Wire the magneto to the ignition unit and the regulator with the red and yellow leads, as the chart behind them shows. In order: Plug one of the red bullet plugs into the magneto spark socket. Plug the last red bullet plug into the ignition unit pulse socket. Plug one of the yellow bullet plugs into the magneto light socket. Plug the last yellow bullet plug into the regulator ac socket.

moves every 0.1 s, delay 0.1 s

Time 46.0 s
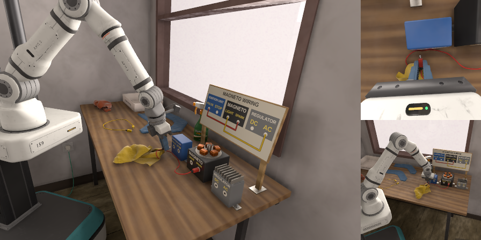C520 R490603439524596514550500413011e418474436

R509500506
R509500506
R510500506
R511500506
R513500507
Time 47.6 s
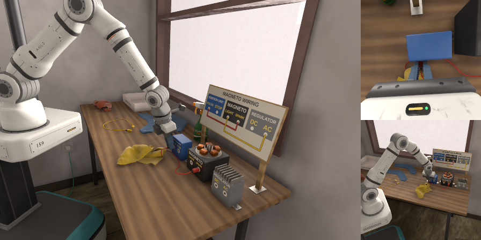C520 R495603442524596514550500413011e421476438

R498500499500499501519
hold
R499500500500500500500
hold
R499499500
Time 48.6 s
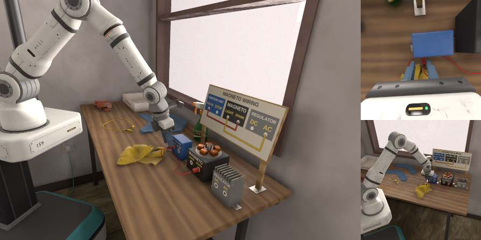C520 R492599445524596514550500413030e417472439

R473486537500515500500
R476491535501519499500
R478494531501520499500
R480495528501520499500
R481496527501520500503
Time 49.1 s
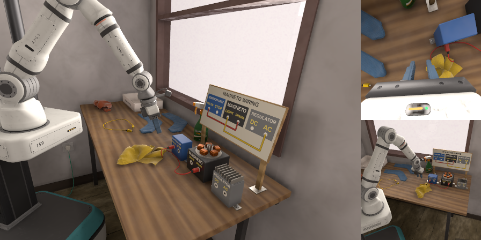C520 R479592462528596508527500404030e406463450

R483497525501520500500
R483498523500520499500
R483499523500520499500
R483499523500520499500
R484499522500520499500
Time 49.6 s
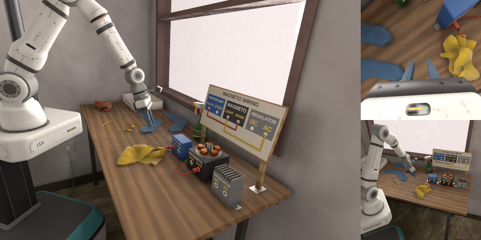C520 R469591474531595498492500400033e399460459

R483499522500520499500
R483500522501520500500
R484500522500520500503
R484501523500520499500
R482501524500520499500
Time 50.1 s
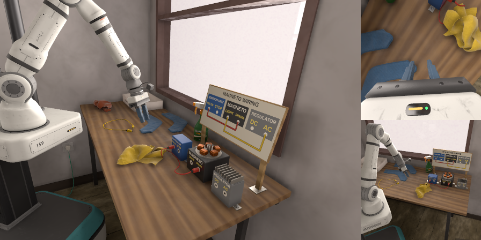C520 R461590485529595487458501409033e395460468

R481502524500520499500
R481502525499520500500
R480503527499520500500
R478504529500520500500
R476506532500519499500
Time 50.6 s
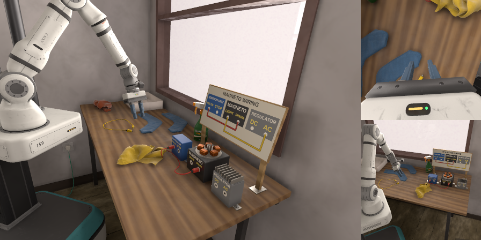C520 R451591498524594476429501430036e392462478

R475509534499518500500
R477511532499512500500
R482513526500506500500
R489512516
R494510509
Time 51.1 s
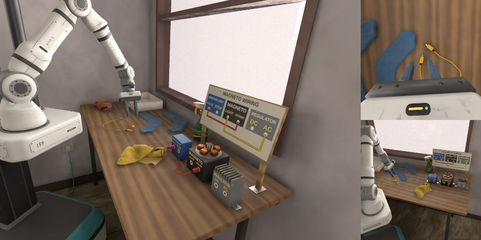C520 R439596514518594470414501450036e390467490

R498507503
R499504500
hold
hold
hold
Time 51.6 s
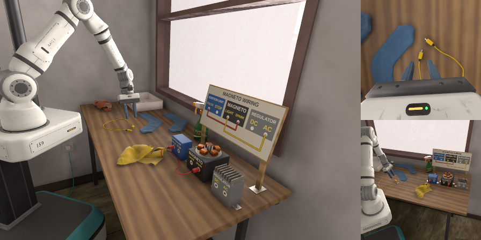C520 R437599516518594470414501450036e391469493

R501504499500499500500
R502509497
R503516494499498500500
R504520492498497500500
R504520493
R504517494
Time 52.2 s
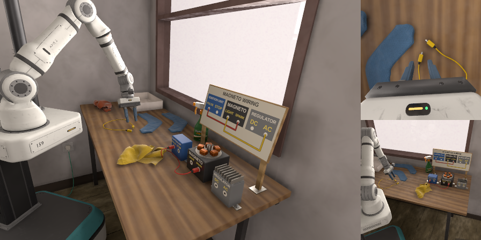C520 R439605514519593469415500447036e394473495

R502512496
R501508497
hold
hold
R500499500500500500464
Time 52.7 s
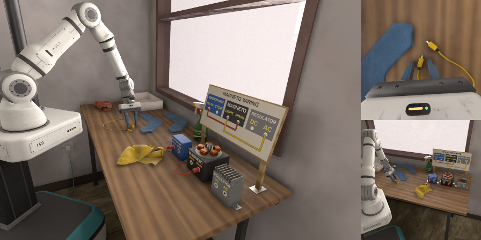C520 R440611512519593469415500447036e397476496

hold
hold
hold
hold
hold
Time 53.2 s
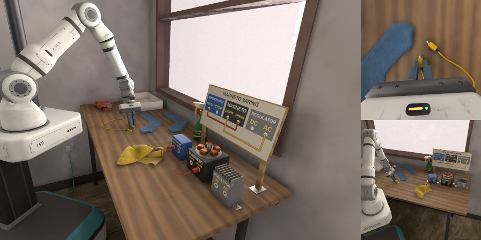C520 R440611512519593469415500447011e397476496

R500500500
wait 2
R500493498
R501486495
R505478485
R510474474500499500500
R516474463500495500500
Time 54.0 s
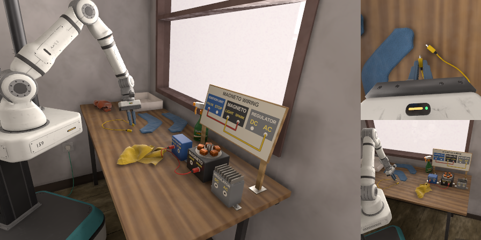C520 R441606510519593469415500447011e395472493

R520478456500490500500
R522483453500485500500
R523487454499482500500
R522490457499481500500
R521492459499481500500
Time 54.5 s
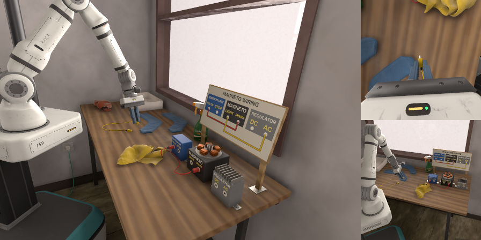C520 R451595488525593474428500431011e395463475

R520493461500481500500
R520495464500480501500
R519496465500481502500
R518497466499481502500
R518497467500481502500
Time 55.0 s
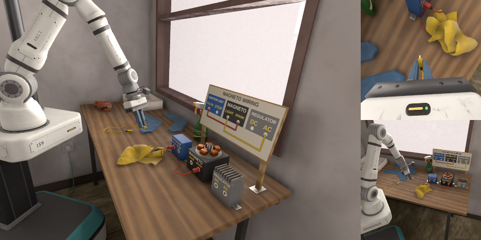C520 R462593468530594483455499411011e397459461

R518498468500481502500
R518498469500481502500
R516499471500482502500
R517499472501483501500
R516500472501483500500
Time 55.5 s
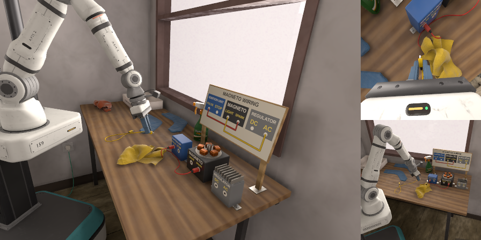C520 R471592452530595494487498401011e401460449

R517500471501483499500
R518501469501482499500
R521501466501481498500
R523502464501481497500
R524504462500481496500
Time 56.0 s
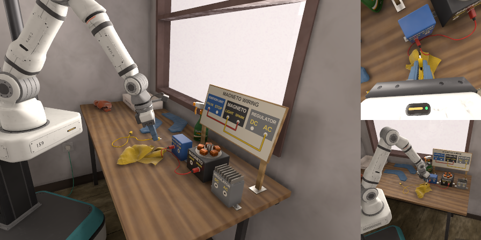C520 R480592437531595506517501402011e406463438

R527506459499481497500
R530508457499483497500
R531510459500486498500
R530512463500491499500
R527514472
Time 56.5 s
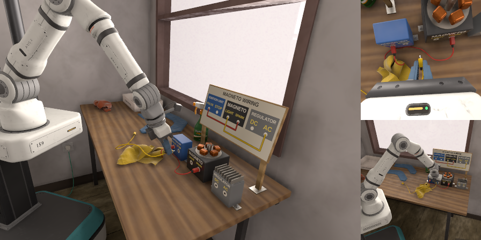C520 R495596416532593516546500411011e415473424

R522514483
R515511493
R509507498
R505505500
R503502501
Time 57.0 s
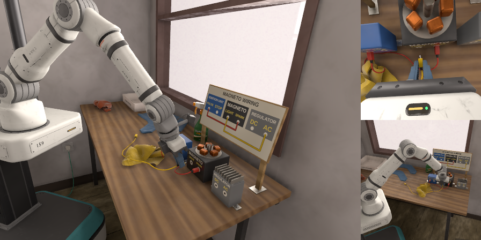C520 R505602408531593517549500413011e423483418

hold
R500500500500499500500
hold
hold
hold
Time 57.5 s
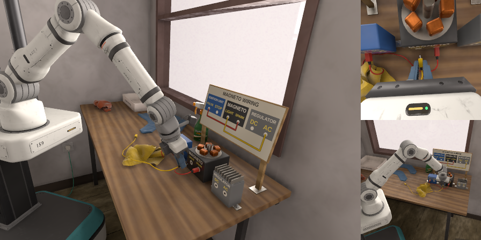C520 R506603408531593517550499413011e424484418

R501499503
R504500505
R506500506
R507500506
R507499506501499500500
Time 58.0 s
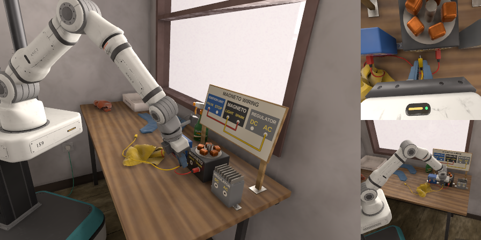C520 R508603410531593517550499413011e425484419

R508499506
R508500505
R509499505500500500500
R511499507
R512499508
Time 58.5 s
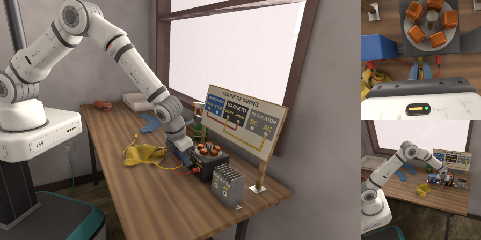C520 R511603411530594517550500413011e426486420

hold
R508499506
hold
hold
R503499503
R499499501
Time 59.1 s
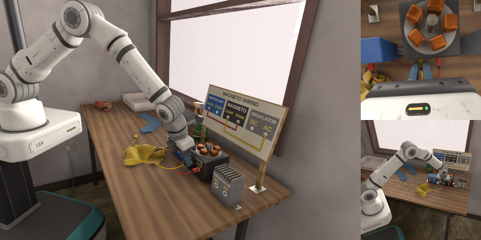C520 R511603412529594517550500413011e427487421

R498499501
hold
R498499500
hold
R500499500500500500500
hold
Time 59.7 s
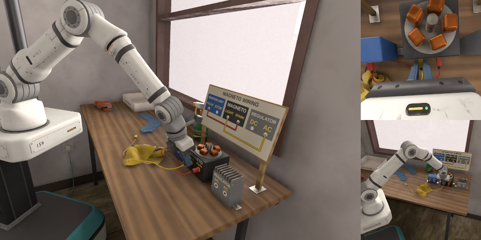C520 R512603412531593518550500414011e426486420

hold
hold
R499499500500500500519
hold
hold
R500500500
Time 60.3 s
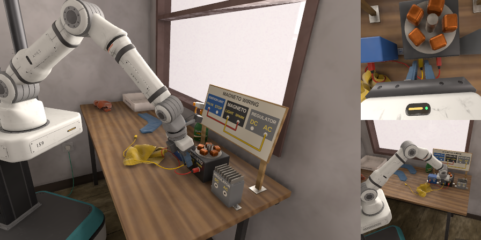C520 R511602412531593518550500413022e426486420

hold
hold
R499499500
R497494501
R493488503
R486482511500499500500
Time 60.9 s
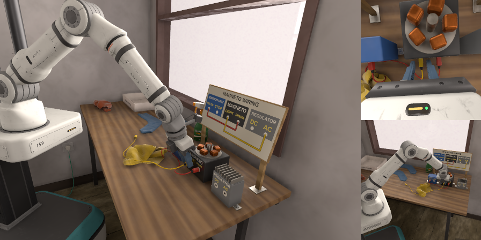C520 R511602412531593518550500413030e426486420

R479480519500498500500
R472481529500494500500
R467484535501488500500
R466489537501483500500
R468493536501481499503
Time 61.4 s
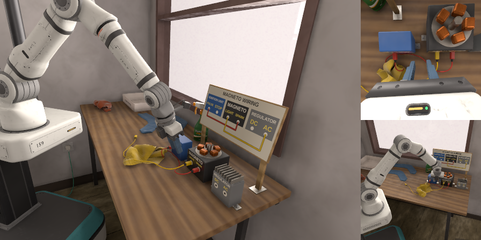C520 R499593423530593521558500418030e417474426

R470495533501481499500
R472496531501481500500
R474497530501481500500
R475499529501481500500
R475499529501481500500
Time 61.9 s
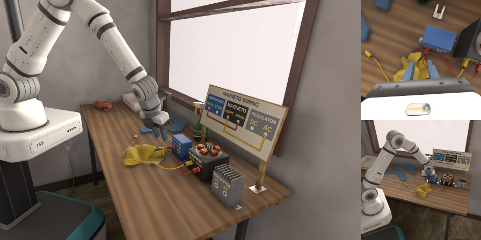C520 R484590440522593531581500442033e410467432

R474500529501481500500
R474501529501481500500
R473501529501481500503
R472503531501481500500
R472504534501481500500
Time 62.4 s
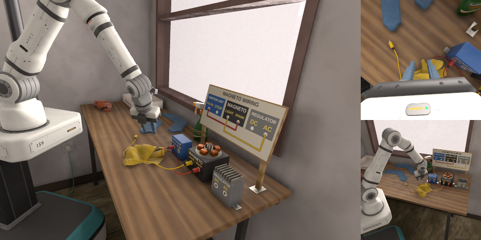C520 R470591454511592538596500473033e407464437

R470507536501482500500
R469509537501483500500
R473511532501488500500
R480512525
R487511516500498500500
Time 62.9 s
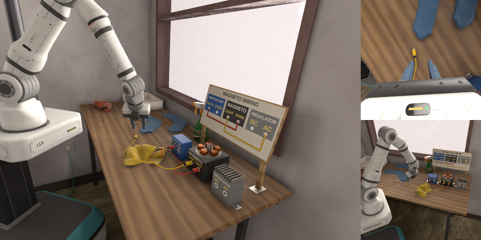C520 R455595472499591540600500502036e406463446

R493509509
R497506505
R499504502
R500502501
hold
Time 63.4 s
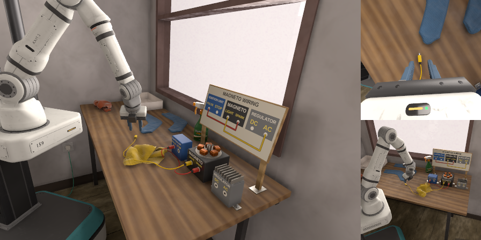C520 R451599477499591540600500504036e407464449

hold
R500500500
hold
R499503500
R499508501
R498515502
R497519504
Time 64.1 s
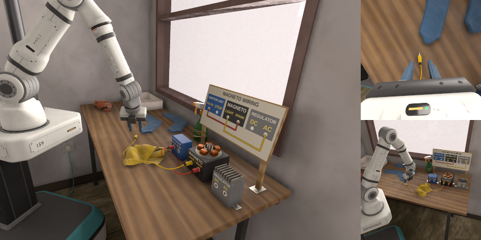C520 R451601477499591540600500504036e409465449

R497520505500499501500
R498518506
R500513505
R500508503
R500504501
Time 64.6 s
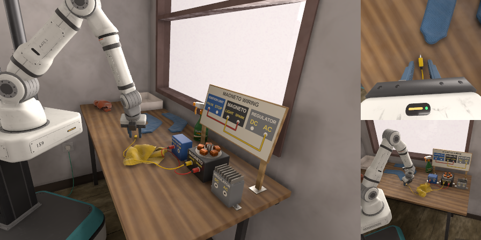C520 R450610480497591540600501505036e415471451

hold
hold
R500499500500500499464
hold
R500500500500500500500
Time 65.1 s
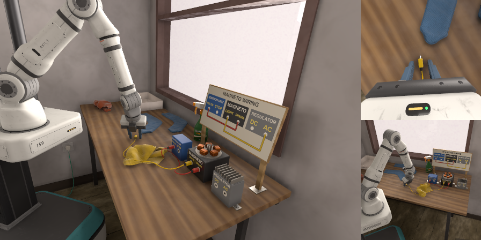C520 R450611480498591540600500505036e416472452

hold
hold
hold
hold
hold
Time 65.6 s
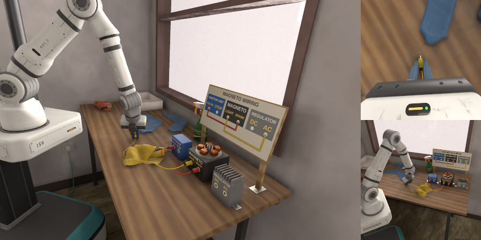C520 R450611480498591541600500505011e416472452

R497492498
R495484495
R493472487
R491465479500501500500
R492462468500504500500
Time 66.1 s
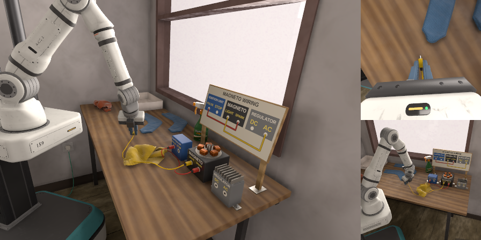C520 R448603476498591540600500505011e411467450

R495463460500508500500
R501468453500511501500
R504473450500512501500
R509479447500514500500
R512483445499516500500
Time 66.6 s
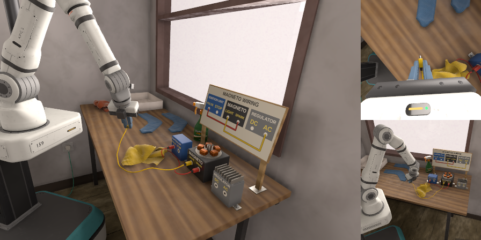C520 R448586454505591541599500488011e395456438

R515488445499517500500
R519491445500517500500
R522495445500518500500
R524497445499518500500
R526500447499519500500
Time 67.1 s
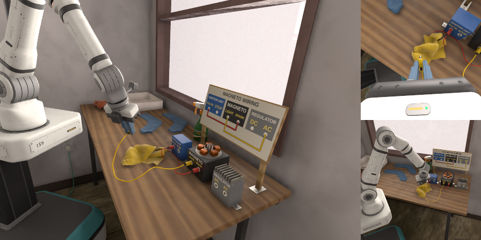C520 R457581425517591537591500458011e392456426

R528502448500519500500
R530504449500518500500
R532506450499518500500
R535507452499517500500
R537509454500516500500
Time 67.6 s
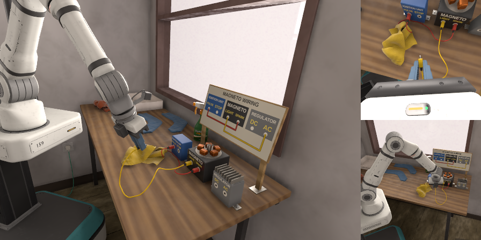C520 R473583399527592529573501431011e399462415

R538511456500515500500
R539512458499514500500
R542513461499513499500
R544515464499510499500
R547517469500506499500
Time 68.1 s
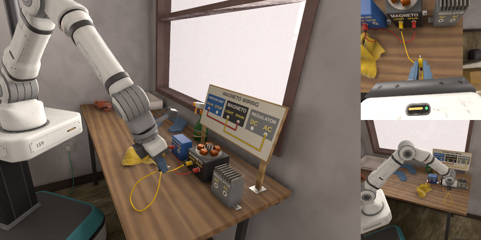C520 R494589378533592522553501416011e410476404

R548518474500503500500
R550520480
R550520486
R545518494
R536515501
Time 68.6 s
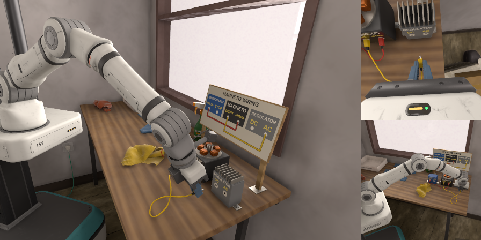C520 R518598366533592521550501413011e426501397

R525510505
R516506506
R508503504
R505501503
hold
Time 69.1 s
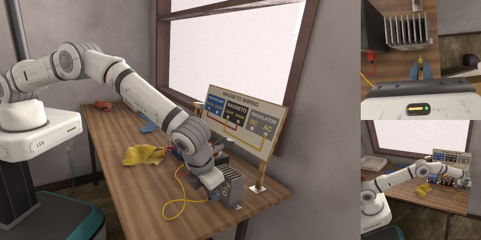C520 R528602368534592520550501413011e432514397

hold
hold
R503500501
R506500502
R508500504
R508499505
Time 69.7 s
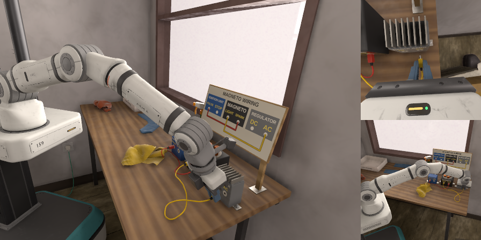C520 R530603369534592520550501413011e433516398

R508499505
R509500505
R509500505
R510499506
R511499507
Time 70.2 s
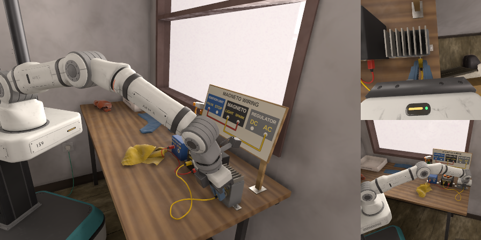C520 R533603371533592520550501413011e435521399

R512499508
hold
hold
R511499507
R510499507
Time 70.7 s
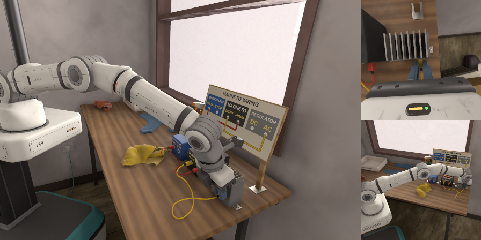C520 R534603371532593520550501413011e436523399

R505499504
R499499501
R498499500
hold
hold
